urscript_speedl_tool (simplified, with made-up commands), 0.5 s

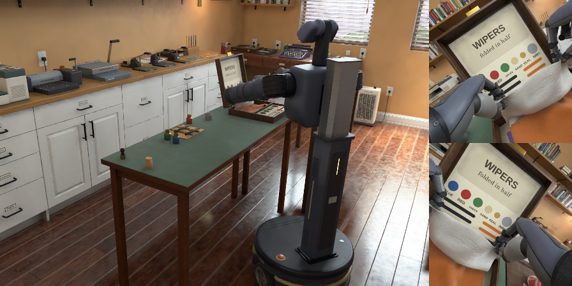R 274 607 2538, -43 89 15, -77 -45 45, 0, tips 14 38 124, 23 47 125, 7 48 126, -10 42 56, -22 42 51. L 179 618 2384, -26 88 39, 68 45 -58, 0, tips 17 -42 123, 22 -56 125, 8 -53 124, -10 -43 56, -22 -42 51. Base. Camera 1510, 1 37 93, 100 -3 0

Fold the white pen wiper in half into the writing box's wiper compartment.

right: speedl(in_tool([0.003, -0.059, -0.014, 0.07, 0.03, -0.04]), a=5)
right: rq_move(255)
right: set_thumb([0.000, 0.000, 0.000])
right: set_index([0.000, 0.000, 0.000])
right: set_middle([0.000, 0.000, 0.000])
right: set_ring([0.000, 0.000, 0.000])
right: set_little([0.000, 0.000, 0.000])
left: speedl(in_tool([0.009, 0.050, -0.018, -0.06, -0.03, -0.06]), a=5)
left: rq_move(254)
left: set_thumb([0.000, 0.000, 0.000])
left: set_index([0.000, 0.000, 0.000])
left: set_middle([0.000, 0.000, 0.000])
left: set_ring([0.000, 0.000, 0.000])
left: set_little([0.000, 0.000, 0.000])
set_base([0.000, 0.000, 0.000])
